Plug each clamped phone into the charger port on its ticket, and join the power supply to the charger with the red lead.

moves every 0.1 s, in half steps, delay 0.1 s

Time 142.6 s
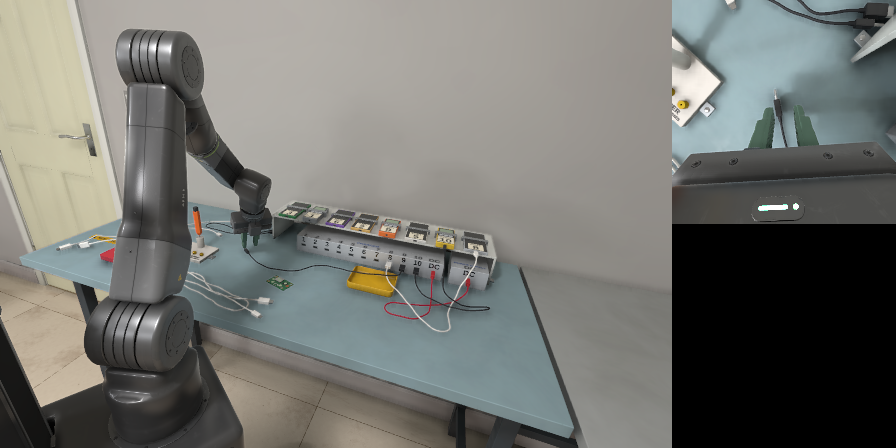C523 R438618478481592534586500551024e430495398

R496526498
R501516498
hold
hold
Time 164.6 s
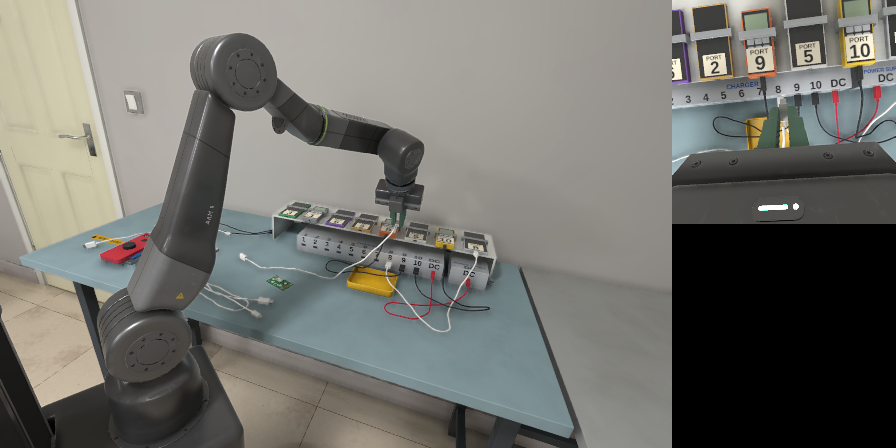C523 R549585451514590541594501465010e464498386

R551560520496498500500
R530536529
R514518525498500499500
R505506516
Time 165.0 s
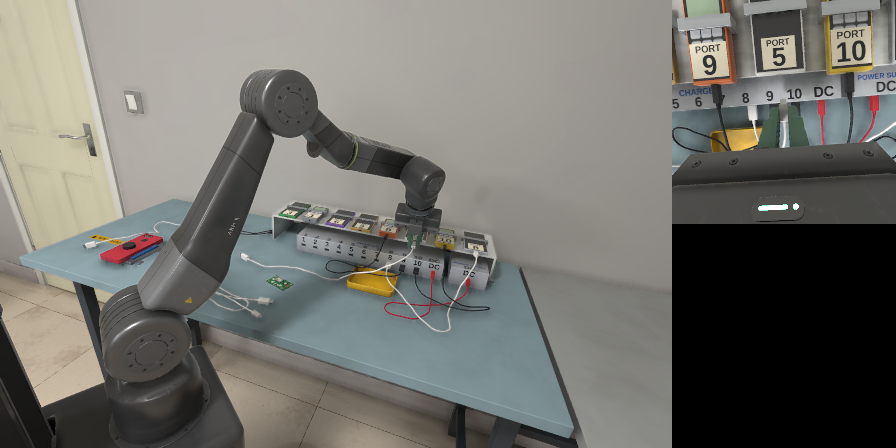C523 R561599454513592537594500467010e477507394

R503502511
R502500505
hold
hold
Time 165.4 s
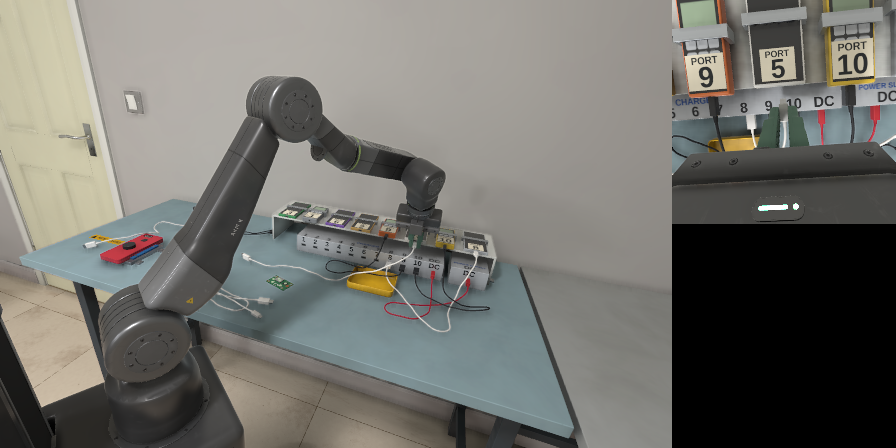C523 R563600457513592537594500467010e479509396

hold
hold
hold
R496498498
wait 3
R500498509
R502498517
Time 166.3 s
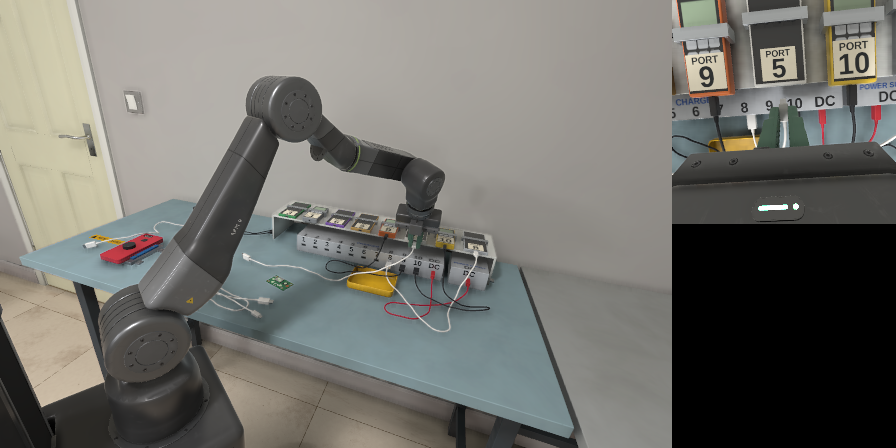C523 R562600457513592537594500467010e479509396

R503500520
R503498515503500499500
R502498513
R504498514
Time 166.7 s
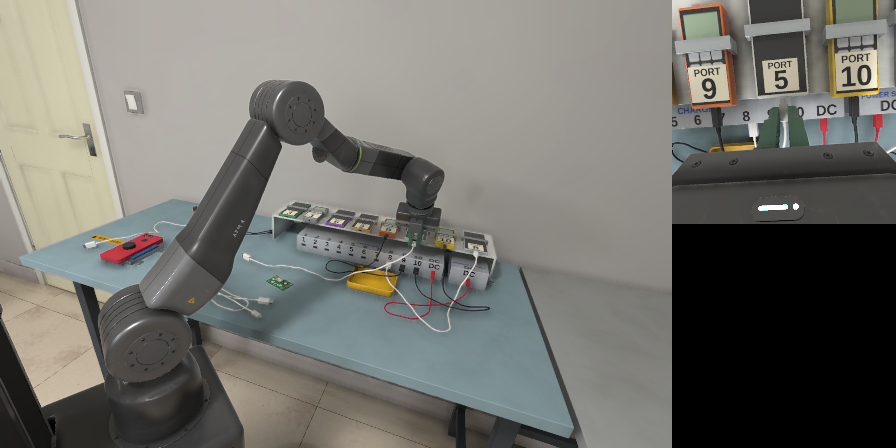C523 R563600460513592537594500467010e479510398

R504498518504500497500
R507498522506500497500
hold
R506498519
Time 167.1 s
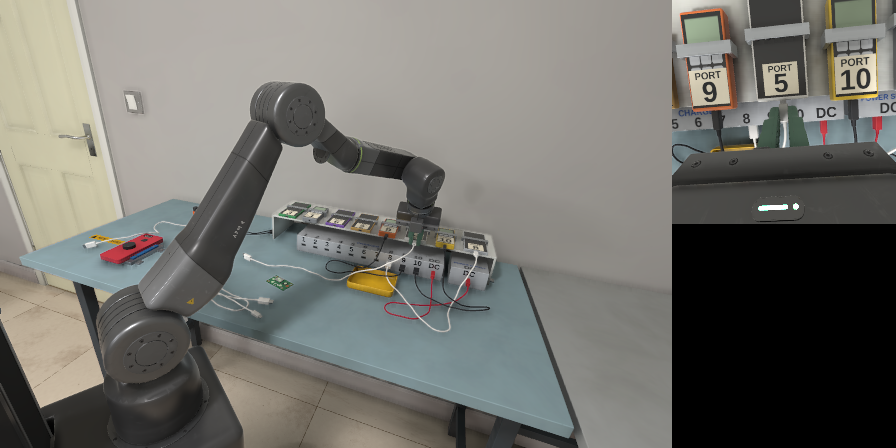C523 R563600461512592537594500467010e480511399

hold
hold
R506498523509500496500
R508498527
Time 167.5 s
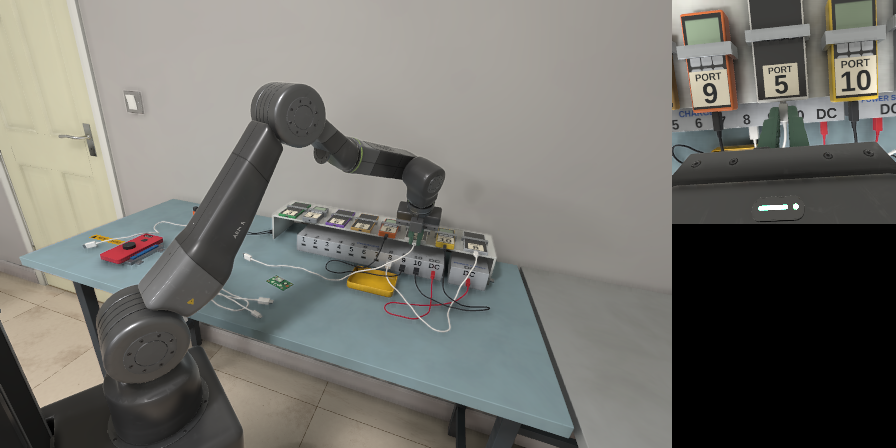C523 R564600461512592537594501467010e480511399

R508498527
hold
hold
hold
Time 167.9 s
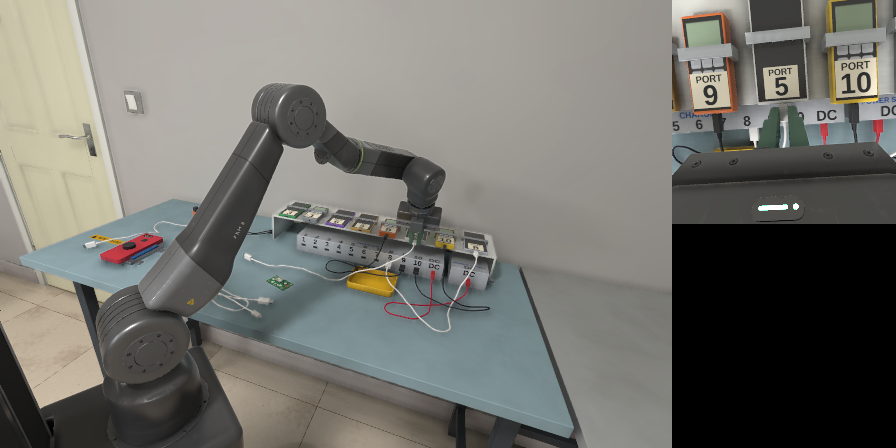C523 R564600462512592538595501467010e481512399

R503498511505500496500
R499498502501500498500
R498498499
hold
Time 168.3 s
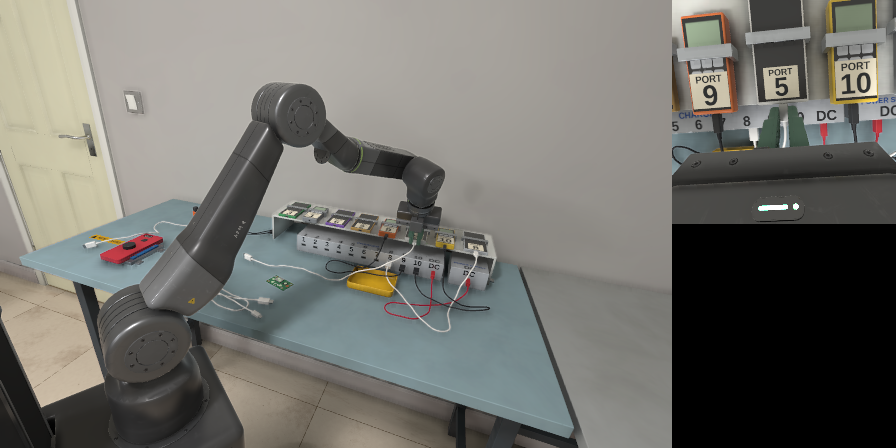C523 R564600462512592537595500467010e480511399

R497498501
hold
R497498501500500500510
hold
hold
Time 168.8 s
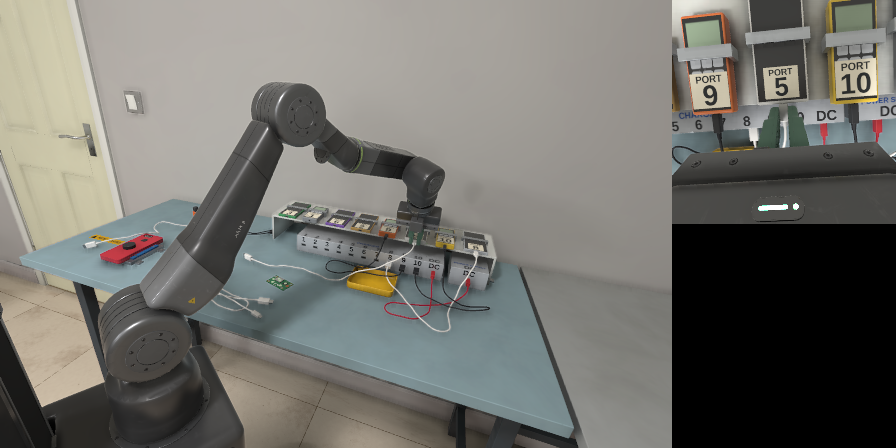C523 R564600462513592537595500467010e480511399

hold
hold
hold
hold
hold
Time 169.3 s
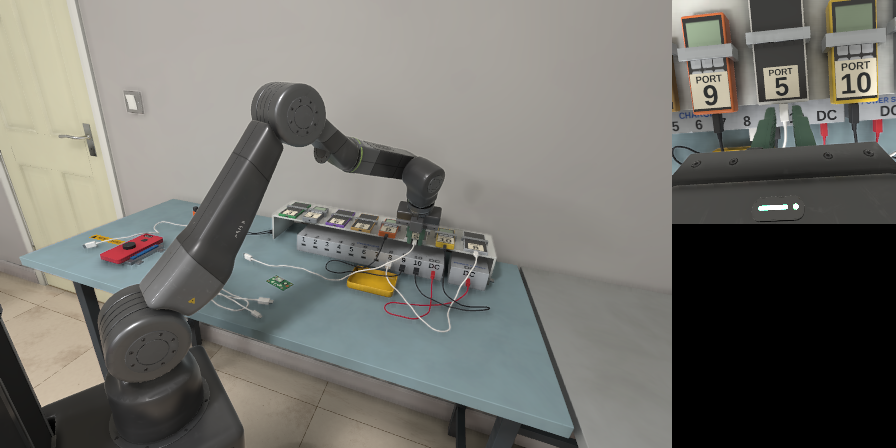C523 R564600462513592537595500467020e480511399

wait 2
R497486494
R491472486
R478466486501496498500
R463472489501492498511
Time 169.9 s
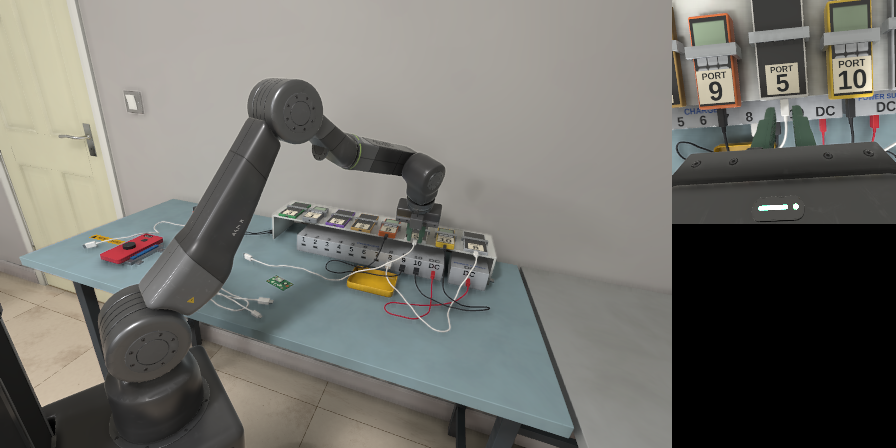C523 R562597460513592537595500468020e479510398

R441484496500486500500
R420494501500478500500
R400500506500472500500
R384502506500470500500
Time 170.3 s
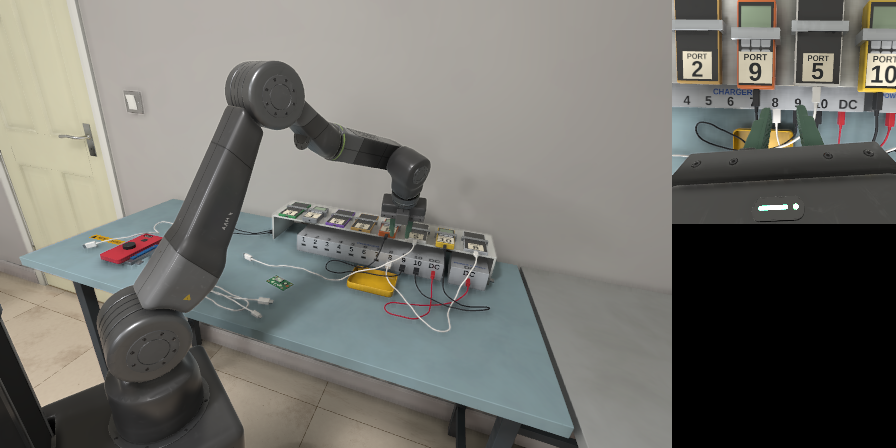C523 R549594460508592539598500480031e471504394

R376502507500468500500
R375502506499466502500
R374504508499466502500
R374504508500466500500
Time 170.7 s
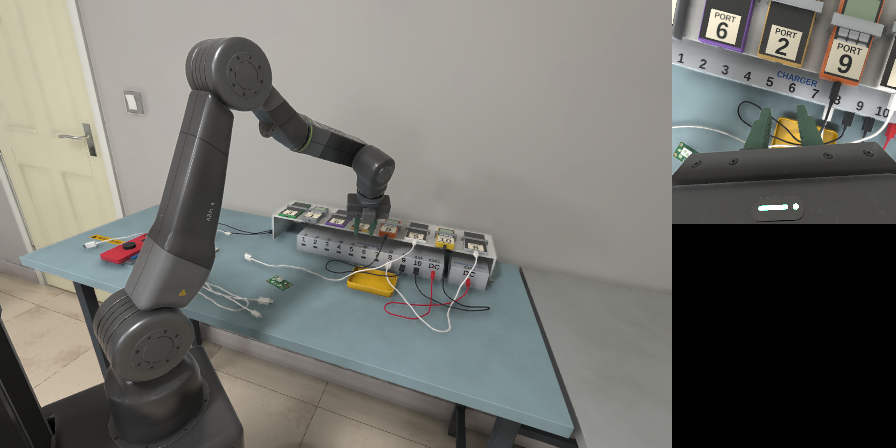C523 R522595462499592540600500504031e459497390

R372502507500466500500
R373502505499466502500
R375502506499466502500
R375502506500466500500
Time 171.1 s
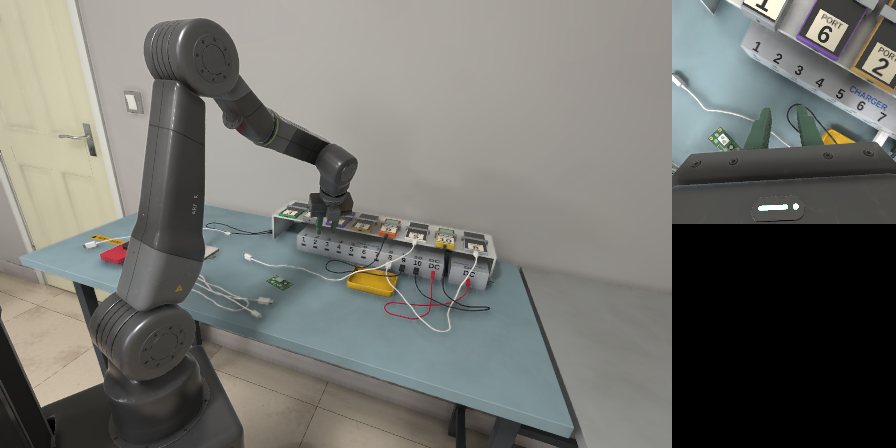C523 R495596463489592538596500529031e447493385

R375502506500466500500
R375506506499466502500
R376510507499466502500
R381516507500466500500
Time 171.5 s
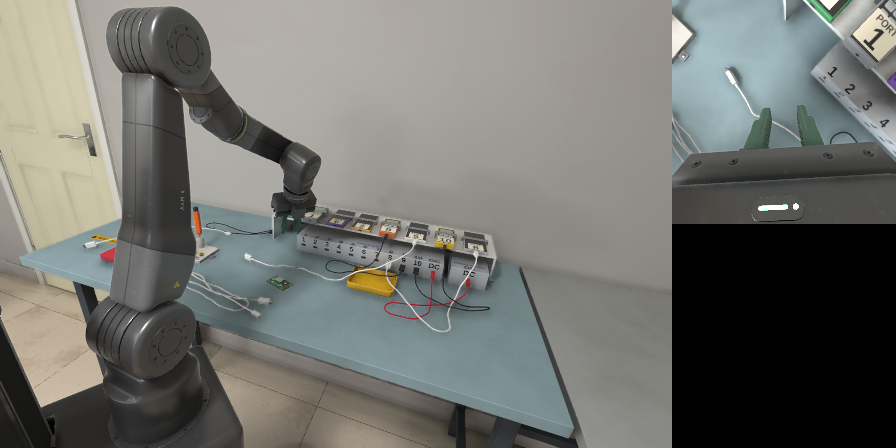C523 R468597465480592533586500552031e438490382

R395524506502470501500
R412534503501476503500
R433546503499482502500
R449554502500486500500
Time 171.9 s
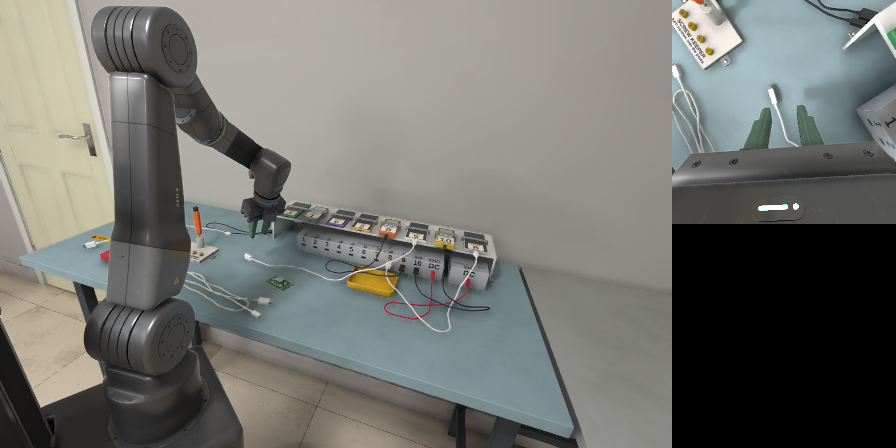C523 R447604466474592529573500568031e433490383

R472548501
R489538499
R498520499
hold
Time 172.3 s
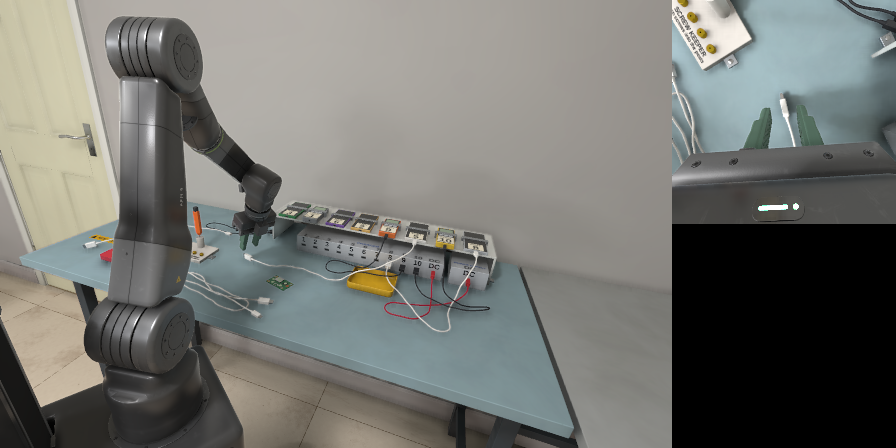C523 R441613467473592528570500571031e432492389

hold
hold
hold
R503498499500498500500
hold
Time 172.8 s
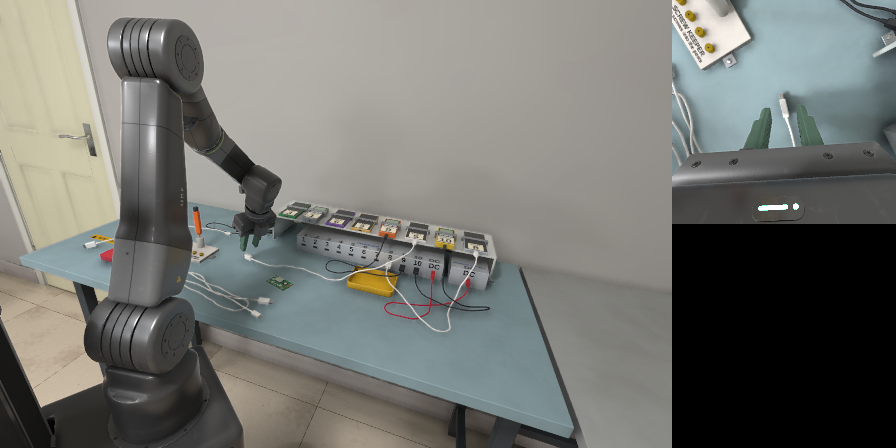C523 R441613467472592528570499571031e433492390

hold
hold
R499504502496496495500
R498512504491492491500
R497518510487488486500
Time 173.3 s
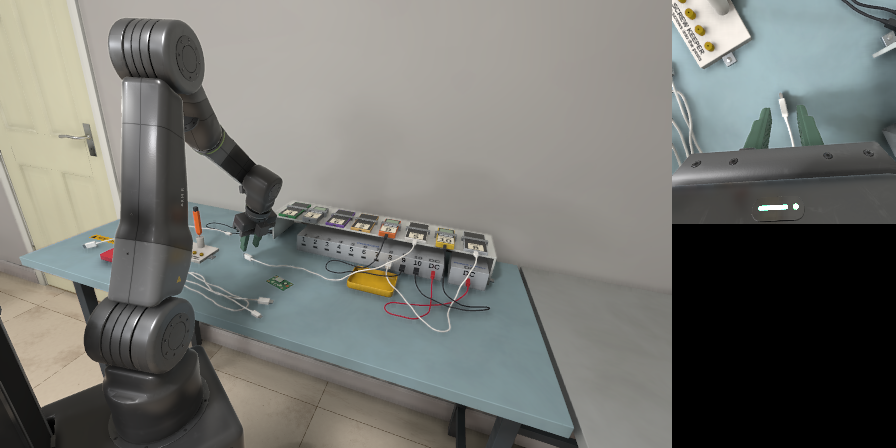C523 R442614467473593526569500573031e433493391

R497522510484486483500
R495524509486486484500
R497522505492490489500
R503516504497496494500
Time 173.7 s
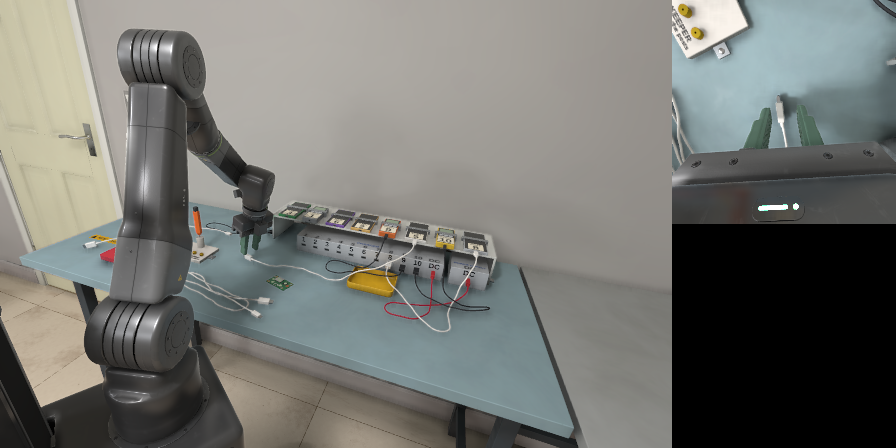C523 R441618469482597514561500579031e430495398

R506510506
R507504508500500500500
R509500509
R509498509
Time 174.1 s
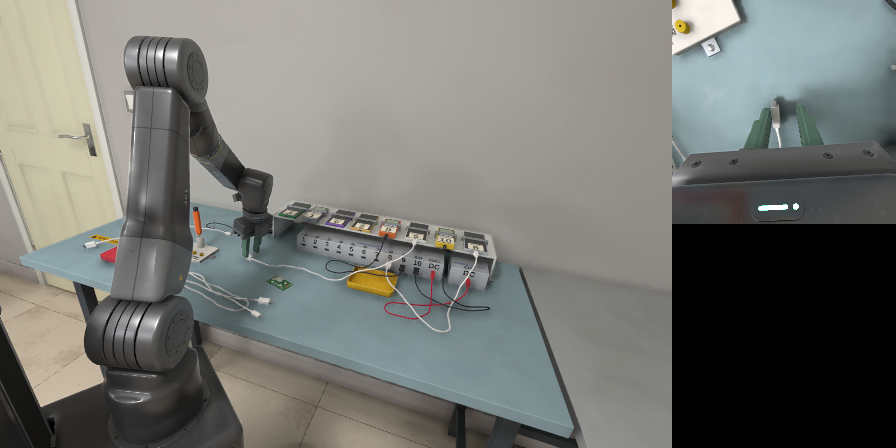C523 R442621471484598512560500580031e430497402

R508496506
R503486499502500501500
R499476493504500505500
R502474488511500513500
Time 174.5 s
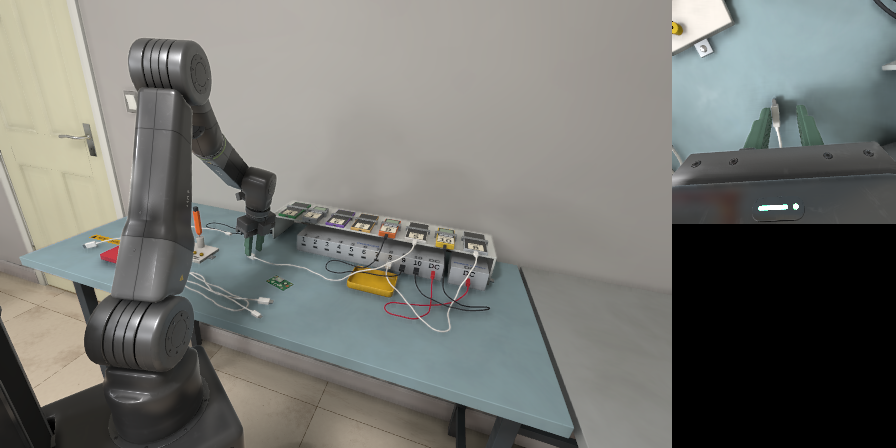C523 R443620472484598512560500580031e431497403

R507480483514500521500
R506484485514500521500
R504488488512500515500
R501492494507500508500
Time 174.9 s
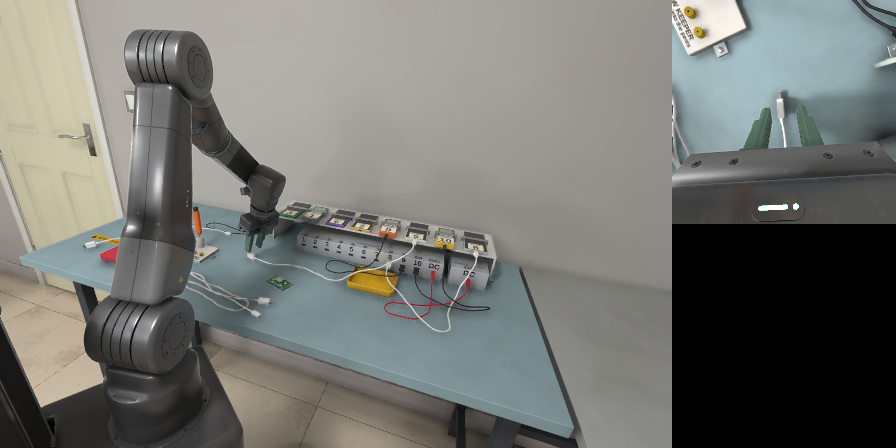C523 R444616470472594521560500580031e434495397

R502496496
hold
hold
R499502502497500494500
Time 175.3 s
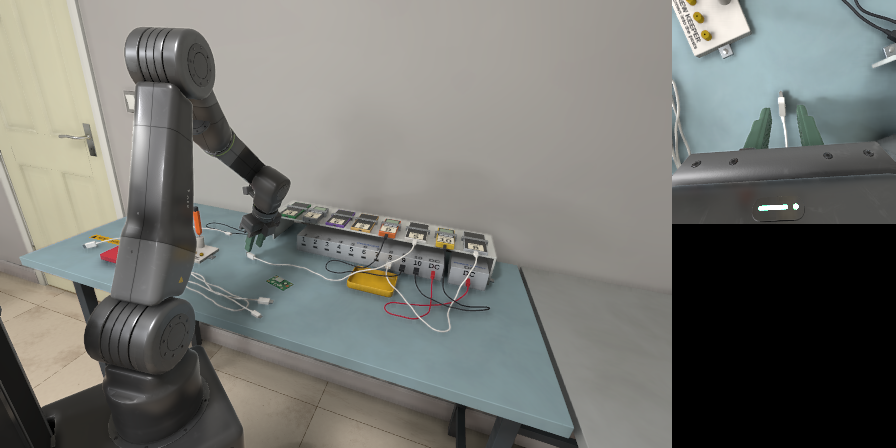C523 R444615469469592523560500580031e435494395

R499506506490500485500
R497510510483498480500
R496512512481498476500
R498512512482500475500
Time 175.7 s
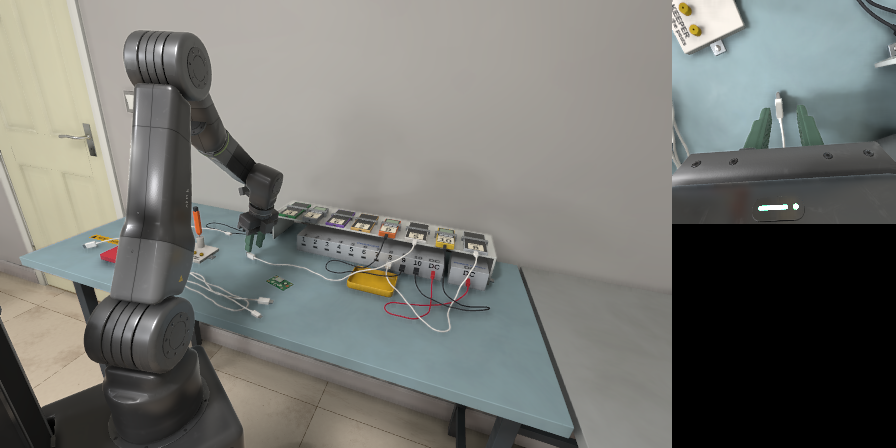C523 R444617471479597515559501581031e433495398

R499510511485500476500
R500512504491500484500
R500516500495500493500
R499510497
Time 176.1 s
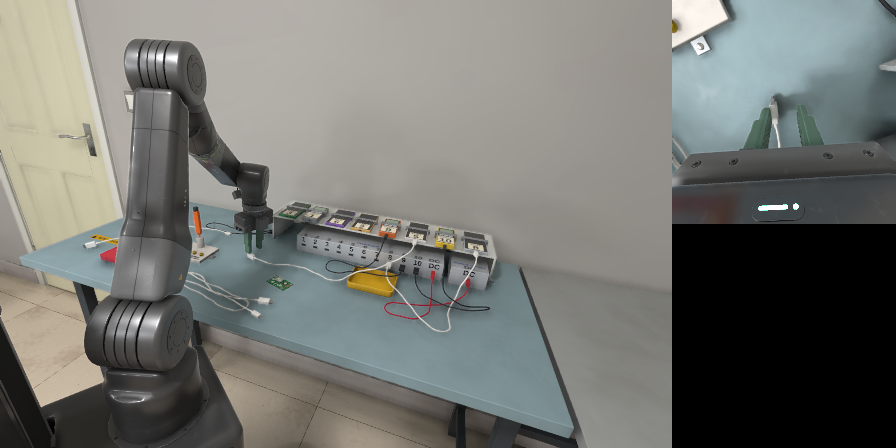C523 R443620473493600505559500581031e429498404

R498502495
R496500491
R494502490
R493504487
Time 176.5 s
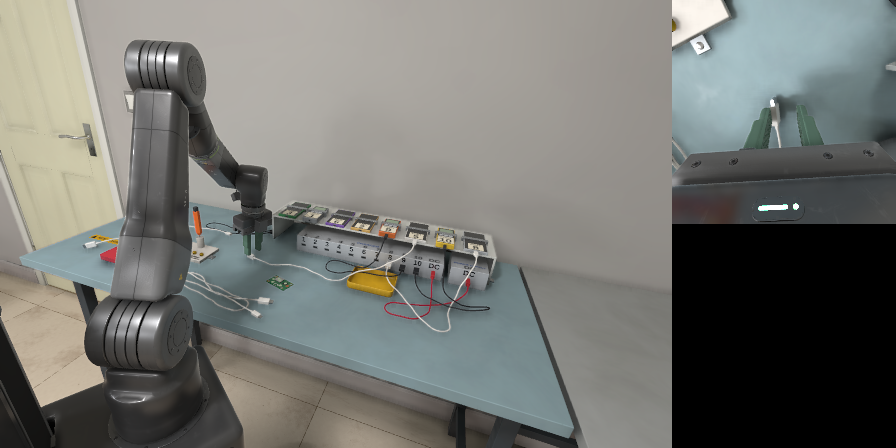C523 R443620472493600505559500581031e428498405

R493506487
R494508490
R495506493
R494502490
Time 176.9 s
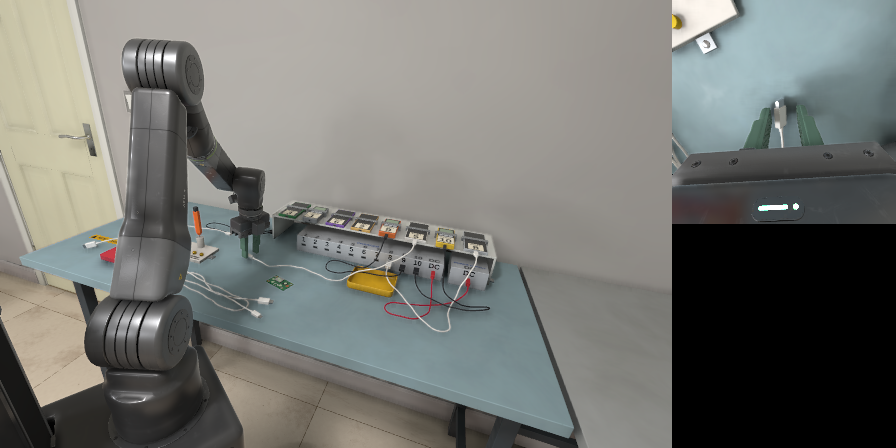C523 R441622470493600505559500581031e428498404

R493496487
R494482490
R498472495503500504500
R503472495508500511500
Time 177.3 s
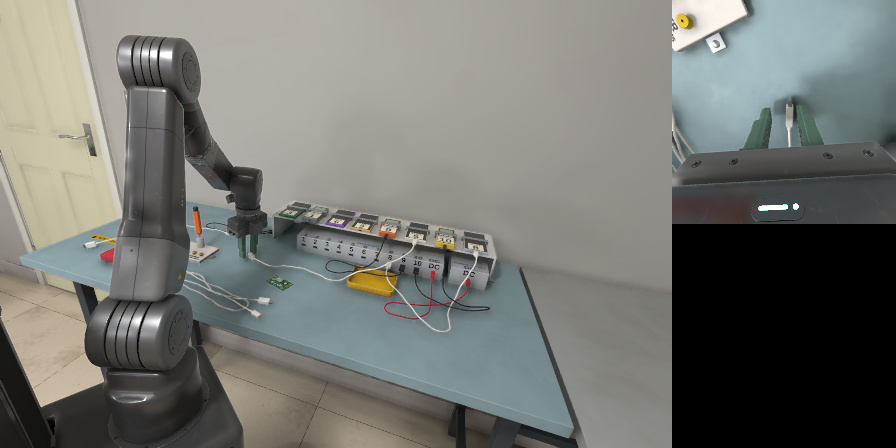C523 R440620468493600505559500581031e427497402

R506480492513500518500
R507486490517500523500
R507490490520500526500
R506490492519500524500
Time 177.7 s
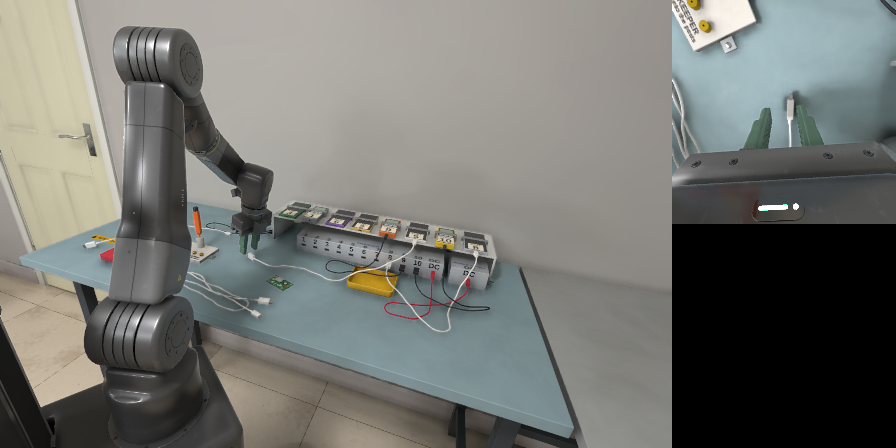C523 R441616467479597515559500581031e430494396

R506492494515500519500
R503494495
hold
R499498497500500500500
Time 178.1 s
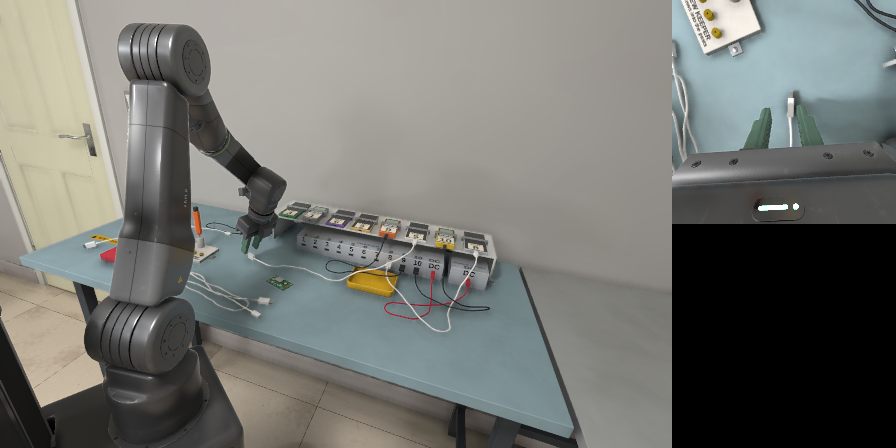C523 R442615466469592523559500581031e434493393

hold
R501500498500500500483
R500502500496502495500
R499504502491504491500
R495506504490506485500
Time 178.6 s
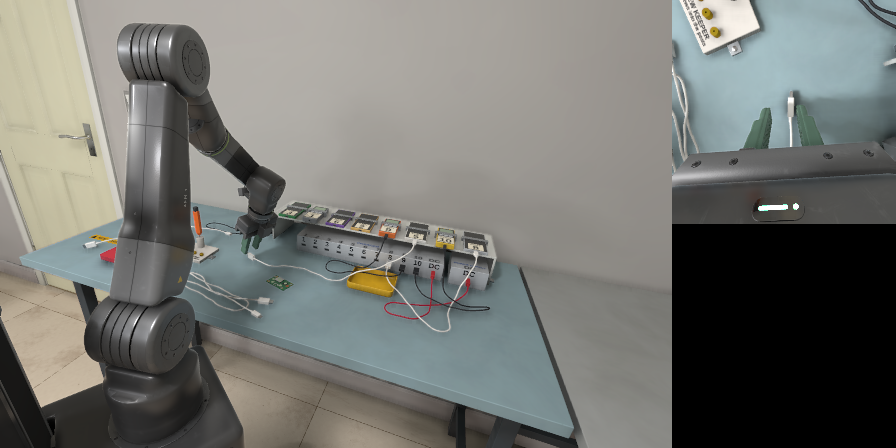C523 R442615466471593521560500580025e434494393

R495508504487508482500
R495508504485508481500
R496508503485508481500
R498508504484508483500
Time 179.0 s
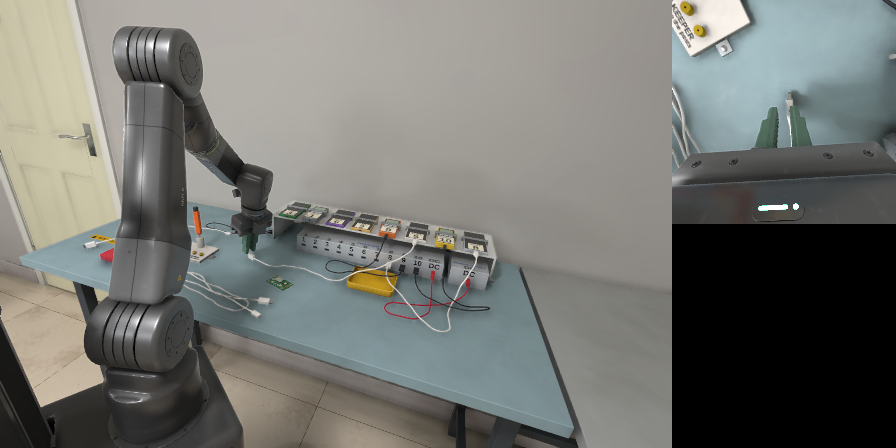C523 R441617468484598513564500577014e430494396

R498510504488508485500
R499514502493504492500
R499514497497502496500
R501508498
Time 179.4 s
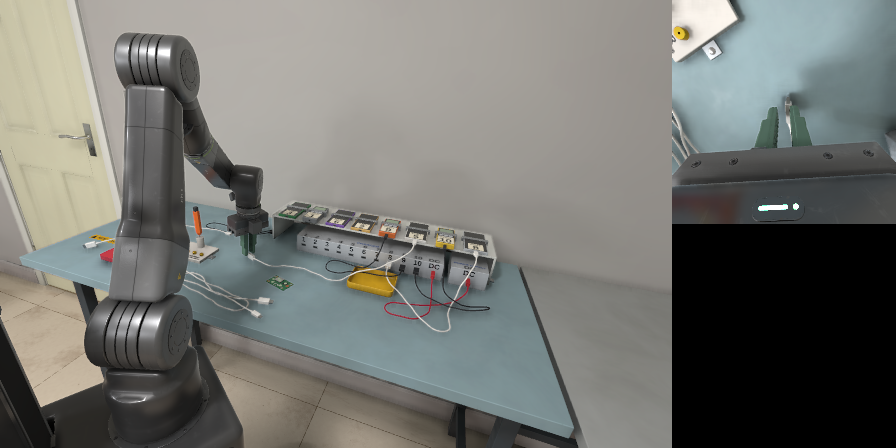C523 R441620468493600506568500574014e427496401

hold
R504500502
R506500506
R508502506
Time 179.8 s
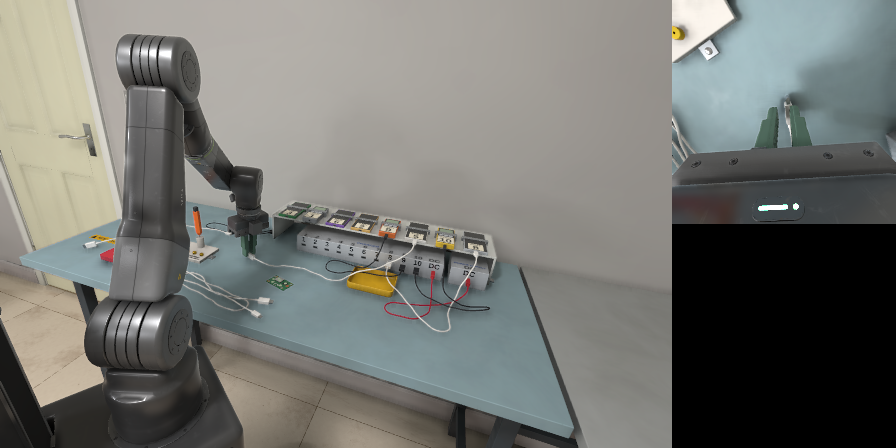C523 R441620469494600506568500573014e427497401

R508504506
R508504506
R508506506
R508506506
